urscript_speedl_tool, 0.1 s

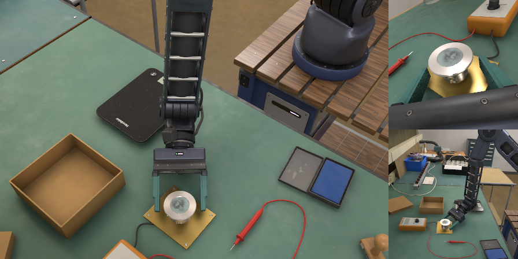R -27 775 427, 2 36 -93, -100 0 -2, 86. Camera 1600, 0 77 63, 100 0 0

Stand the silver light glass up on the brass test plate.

speedl(in_tool([0.080, -0.003, -0.186, 0.00, 0.00, 0.00]), a=5)
rq_move(56)
